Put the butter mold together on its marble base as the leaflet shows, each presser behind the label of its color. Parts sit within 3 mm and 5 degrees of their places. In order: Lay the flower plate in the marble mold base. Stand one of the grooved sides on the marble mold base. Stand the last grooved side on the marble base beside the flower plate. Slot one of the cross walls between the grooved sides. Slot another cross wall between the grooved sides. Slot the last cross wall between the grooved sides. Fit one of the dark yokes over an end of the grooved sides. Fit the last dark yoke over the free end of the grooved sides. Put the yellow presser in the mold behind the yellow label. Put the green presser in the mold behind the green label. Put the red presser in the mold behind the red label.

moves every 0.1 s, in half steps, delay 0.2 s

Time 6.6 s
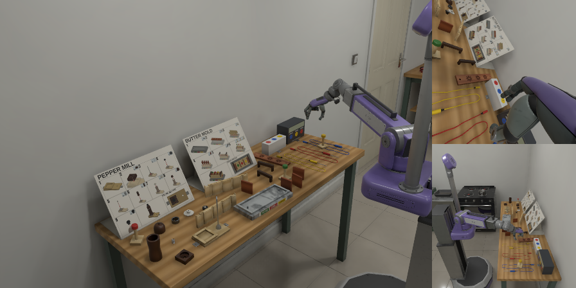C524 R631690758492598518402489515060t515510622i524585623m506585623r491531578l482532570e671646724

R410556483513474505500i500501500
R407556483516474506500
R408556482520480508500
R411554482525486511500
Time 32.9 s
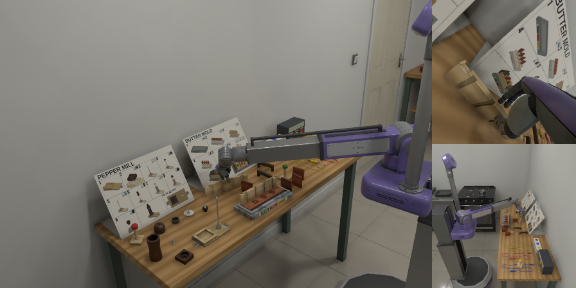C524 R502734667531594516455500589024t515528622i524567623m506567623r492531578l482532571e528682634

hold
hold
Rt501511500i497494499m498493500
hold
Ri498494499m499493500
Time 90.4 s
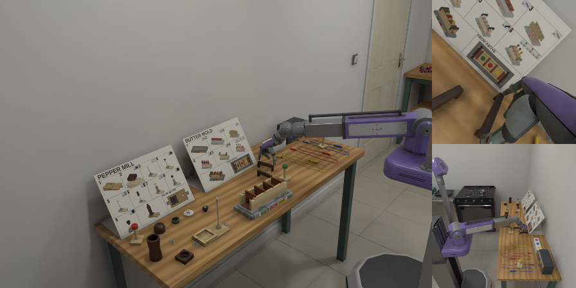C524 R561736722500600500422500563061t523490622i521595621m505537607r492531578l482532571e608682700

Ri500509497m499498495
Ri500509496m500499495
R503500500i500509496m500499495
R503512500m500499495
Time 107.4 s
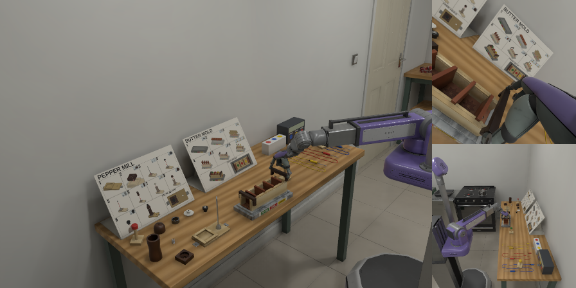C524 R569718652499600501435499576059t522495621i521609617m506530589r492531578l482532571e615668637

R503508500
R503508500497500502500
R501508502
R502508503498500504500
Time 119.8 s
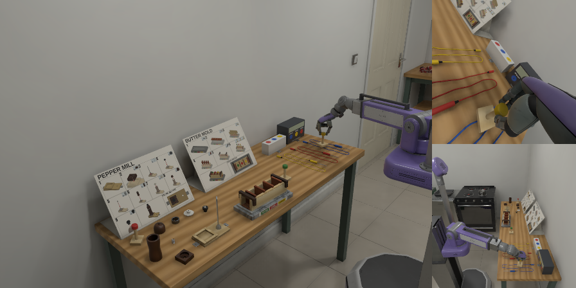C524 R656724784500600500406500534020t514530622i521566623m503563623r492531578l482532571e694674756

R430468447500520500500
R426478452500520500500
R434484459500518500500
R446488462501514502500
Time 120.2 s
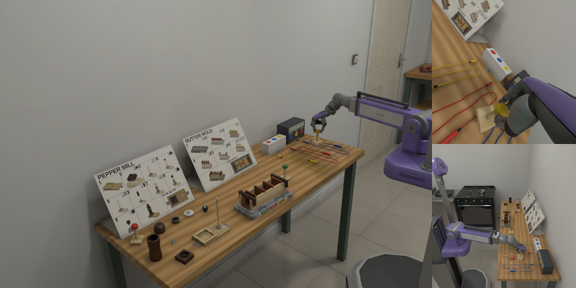C524 R644716774500600500411500546020t514530622i521566623m503563623r492531578l482532571e685667745

R453490462500512503500
R451488449498514501500
R441486431500518500500
R436484418501520502500
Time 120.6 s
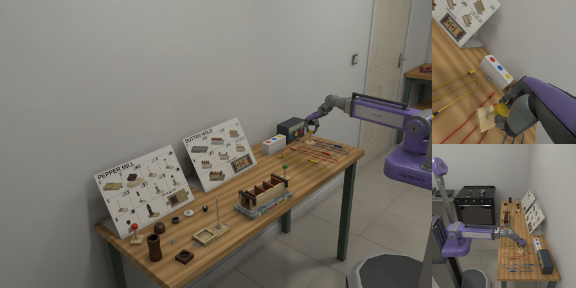C524 R631714766500600500417500556020t514530622i521566623m503563623r492531578l482532571e674665735

R437484415501522502500
R437484412498522501500
R439484411498522501500
R439484408498522501500
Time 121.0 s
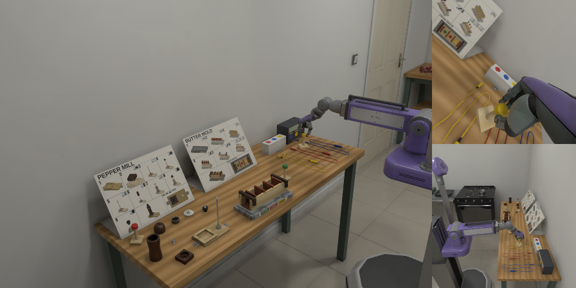C524 R617711748500600501427500568020t514530622i521566623m503563623r492531578l482532571e662662718

R442484409498522501500
R445484409498522501500
R448484407498522501500
R451484404500522500500
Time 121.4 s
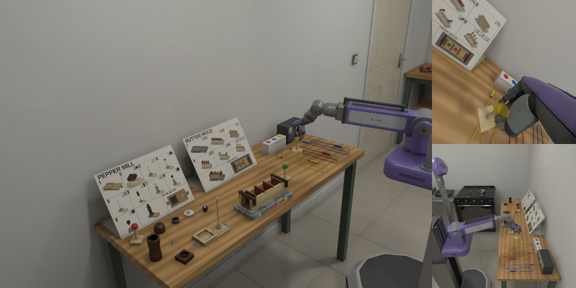C524 R604708728500600500440500580020t514530622i521566623m503563623r492531578l482532571e648660699

R456482401500522500500
R461482400498522501500
R461482397497524500500
R461482400497526500500
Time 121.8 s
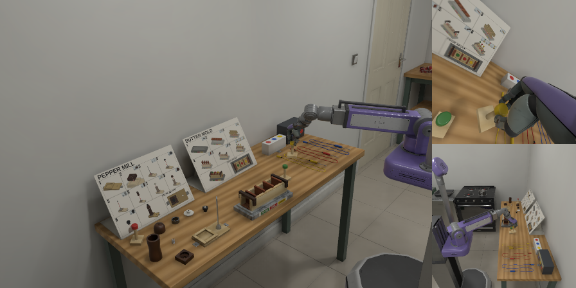C524 R592704703500600501456499590020t514530622i521566623m503563623r492531578l482532571e633656675

R460482403498526501500
R457480403498526501500
R453480406499524498500
R446482408499524498500
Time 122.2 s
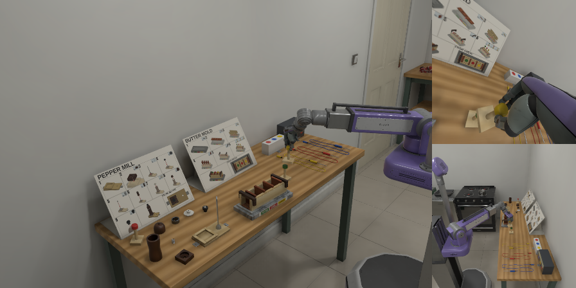C524 R584701683499600501473499596020t514530622i521566623m503563623r492531578l482532571e622654660

R442482411497524500500
R439482411497524500500
R440484413497524500500
R443488418498522501500
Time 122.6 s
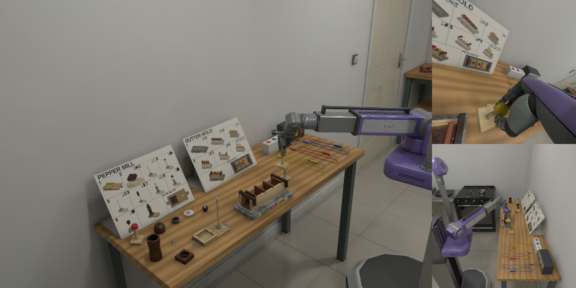C524 R570696661500600500494500600020t514530622i521566623m503563623r492531578l482532571e600649637

R452496429500520500500
R466510448500514500500
R477524467498508501500
R490530485498504501500
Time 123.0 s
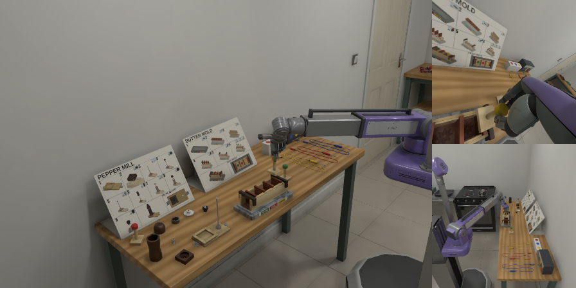C524 R560696646500600501508499600020t514530622i521566623m503563623r492531578l482532571e587648625

R499528496
R503516500
hold
hold
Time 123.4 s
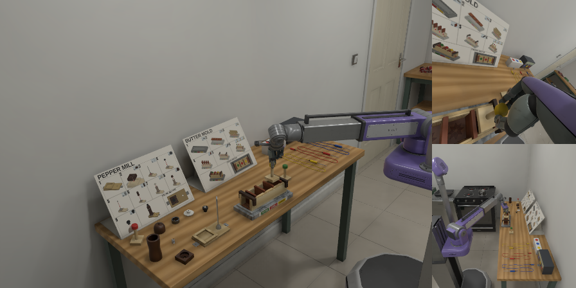C524 R557702643500600500511500599020t514530622i521566623m503563623r492531578l482532571e583653620

hold
hold
R503498500500502500500
hold
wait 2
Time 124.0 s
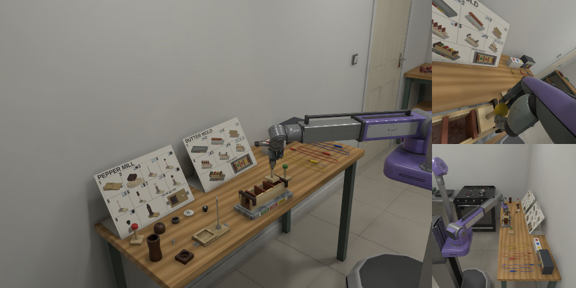C524 R557702643500600500511500599020t514530622i521566623m503563623r492531578l482532571e583654621

hold
hold
R502496503
hold
hold
R503498500
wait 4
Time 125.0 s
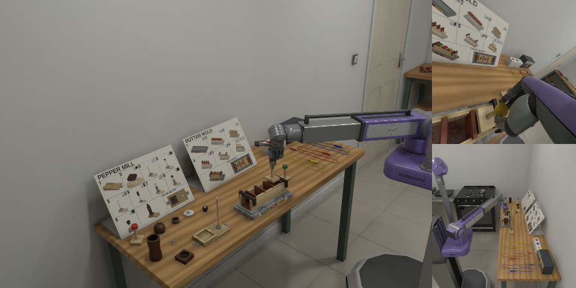C524 R557702643500600500511500599020t514530622i521566623m503563623r492531578l482532571e583654621

hold
R501504502499498498500
R500512500499496498500
R500516500
R503516500
R504524502
R503534500
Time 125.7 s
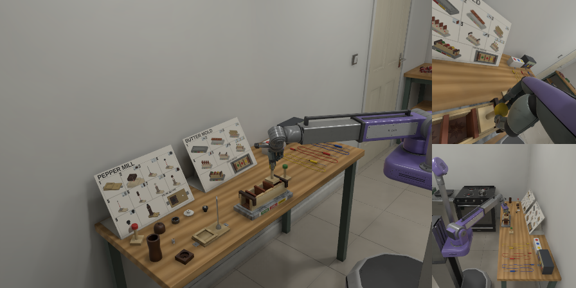C524 R557705643501600500509500600020t514530622i521566623m503563623r492531578l482532571e583656621

R501542502
R501548502
R503544500
R503534500
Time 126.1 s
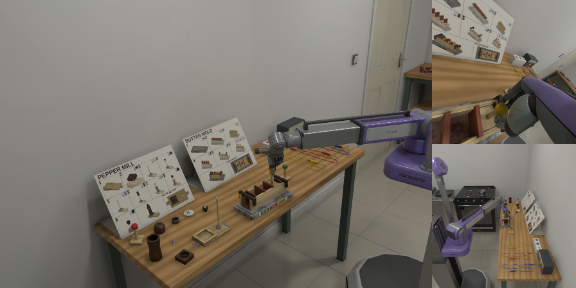C524 R557712643501600500509500600020t514530622i521566623m503563623r492531578l482532571e583662621

R503516500
hold
R501498502
R501498502
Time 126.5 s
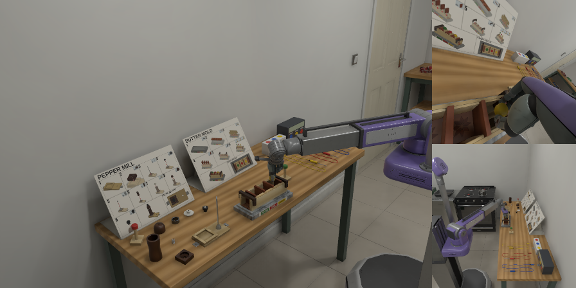C524 R557720643501600500509500600020t514530622i521566623m503563623r492531578l482532571e583669621

Rt501502500i500493499m501501500
R503498500t500501500i500498500m500501500
R503500500t500500499i500501500
Rt500500499
R501498502i500501500m500501500
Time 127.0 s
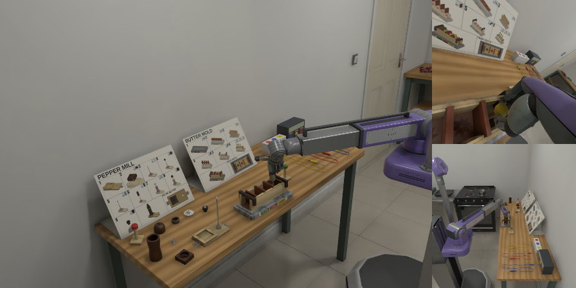C524 R557720643501600500509500600022t514528623i522566623m503564623r492531578l482532571e583669621

R501496502t500499500i500501500
R503494500t500497500i499505500m499503500
R503480500t500494500i500506499m500507500
R501464502t501492500i501508499m502510500
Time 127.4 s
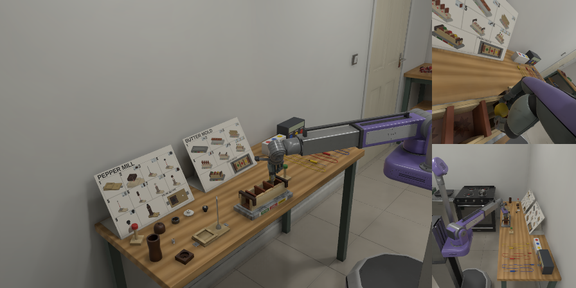C524 R557720643501600500509500600024t514527622i521568623m503565623r492531578l482532571e583669621

R505448507500496500500i502505499m503508500
R509440516500492500500i502503500m503504500
R517448530500486500500
R524462544500478500500
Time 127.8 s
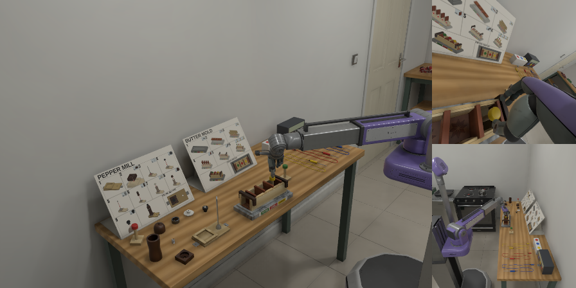C524 R558711644501600500507500600041t515520622i522576623m505575623r492531578l482532571e583663621

R531478557500470500500
R537492565500466500500
R537504569501464502500
R537512569501464502500
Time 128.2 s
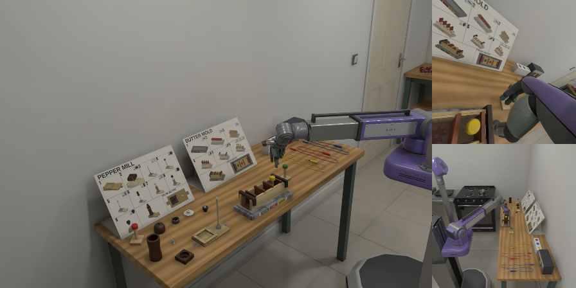C524 R563705654501600500489501599042t515519622i523576623m506576623r492531578l482532571e592656630

R538516571501464502500
R538518571498464501500
R539518568498464501500
R537518569501464502500
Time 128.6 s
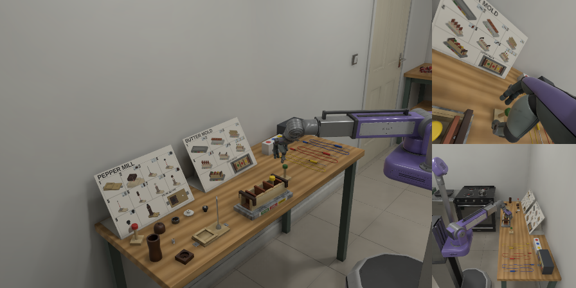C524 R571708669501600500462500592042t515519622i523576623m506576623r492531578l482532571e608658645

R535520563501466502500
R532526558501470502500
R525536546501478502500
R518542532500484500500
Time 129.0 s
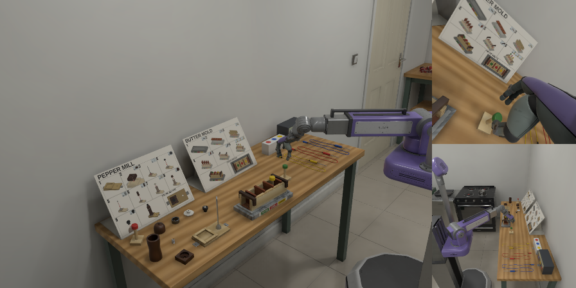C524 R578713684500600500439500579042t515519622i523576623m506576623r492531578l482532571e622662661

R510538515
R503528505500498500500
R503516500
hold
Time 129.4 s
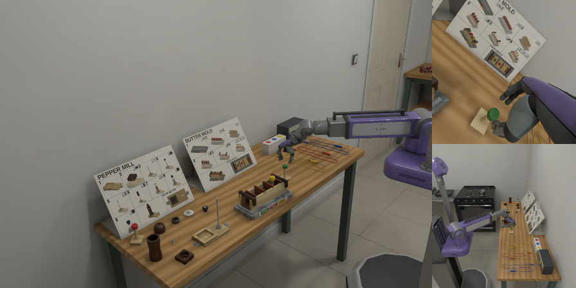C524 R581721689500600500431500572042t515519622i523576623m506576623r492531578l482532571e628669669

hold
hold
R501498502
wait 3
R503512500
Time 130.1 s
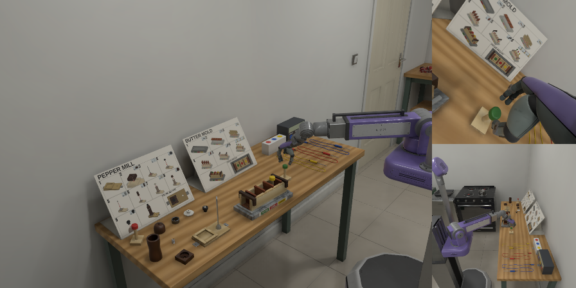C524 R581723689500600500431500572042t515519622i523576623m506576623r492531578l482532571e628671669

R503526500
R500530500
R500524500
R503512500
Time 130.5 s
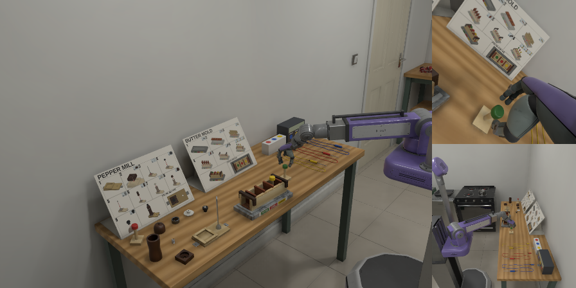C524 R581727689500600500431500572042t515519622i523576623m506576623r492531578l482532571e628674669

hold
hold
hold
Rt502513500i498494500m498492500
hold
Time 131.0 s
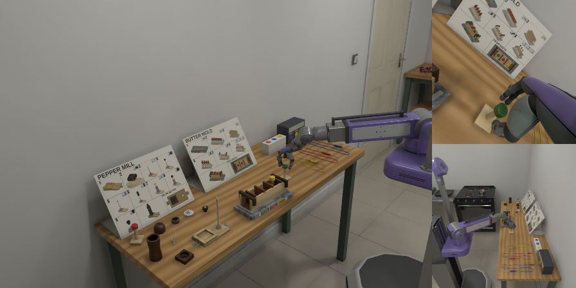C524 R581729689500600500431500572042t515519622i523576623m506576623r492531578l482532571e628676669

Ri498494500m499491500
Ri499494500
Rt500503500i500494500
Rt500505499i500494499m500496499
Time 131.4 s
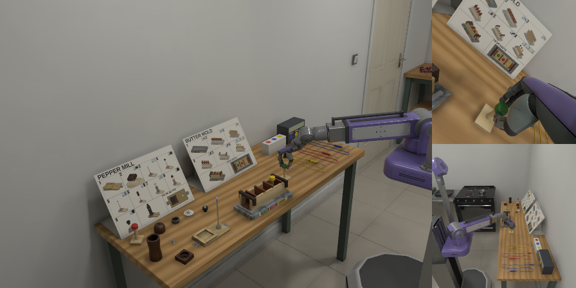C524 R581729689500600500431500572023t517530622i521570623m504567623r492531578l482532571e628676669

Rt500507498i500494499m500495499
Rt500509497i500494499m500495499
Rt500512497
Rt500514496i499494500
